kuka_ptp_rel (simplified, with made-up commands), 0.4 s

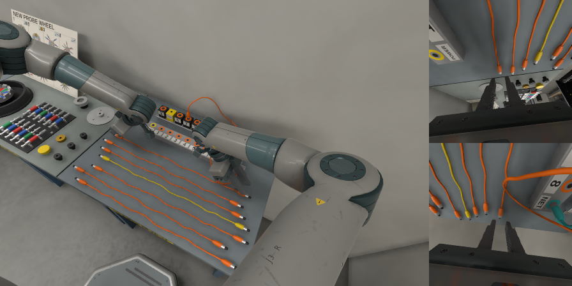R joints 91 25 -115 99 -103 102 -14, 591 -268 59, 0 -61 -79, 100 -1 0, 27. L joints 93 25 -120 99 -103 103 -13, 588 295 59, -1 68 -73, -100 -1 0, 27. Torso joints 718. Base. Camera 263 -250 682, 58 20 -79, 42 -90 8

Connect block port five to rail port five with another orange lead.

R: PTP_REL {A1 -0.60, A2 -0.69, A3 -0.55, A4 -0.61, A5 -0.61, A6 0.21, A7 0.03}
L: PTP_REL {A1 -0.60, A2 -0.45, A3 -0.54, A4 -0.43, A5 -0.73, A6 0.06, A7 0.02}
